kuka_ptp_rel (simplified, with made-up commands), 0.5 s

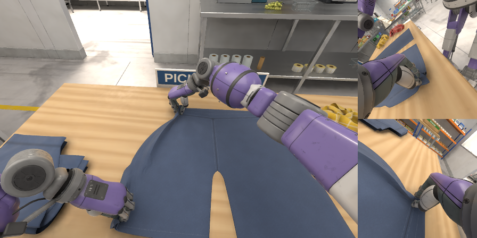R joints 89 28 -55 47 86 -61 -52, 661 -190 817, 0 0 -100, 57 82 0, 1, tips 16 34 125, 21 50 126, 2 49 126, -13 47 121. L joints 64 47 -55 118 85 -75 -54, 343 79 822, 0 0 -100, 34 94 0, 0, tips 16 -44 123, 22 -60 125, 4 -58 125, -13 -55 121. Torso joints 408. Base. Head -19 45. Camera 171 -26 1290, 67 -23 -71, -33 -95 0

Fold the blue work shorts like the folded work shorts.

R: PTP_REL {A1 0.97, A2 2.80, A3 0.57, A4 4.94, A5 -0.41, A6 -2.35, A7 3.68}
R: GRIP(0.0)
L: PTP_REL {A1 5.85, A2 -1.50, A3 2.61, A4 6.19, A5 3.49, A6 -5.02, A7 10.48}
